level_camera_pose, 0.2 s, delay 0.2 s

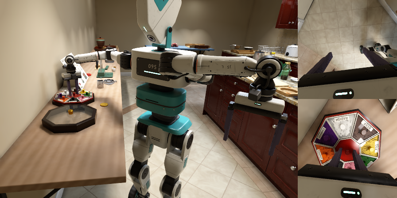R -556 533 1392, 1 100 0, 73 -1 69, 44. L 345 366 547, 0 100 0, -84 0 55, 128. Base. Camera 587, 1 37 93, 100 -4 0
R361633598501600500573499569044 L586592387500600500416500555128 B500500500

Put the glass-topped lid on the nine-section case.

R361628598501600500573500569056
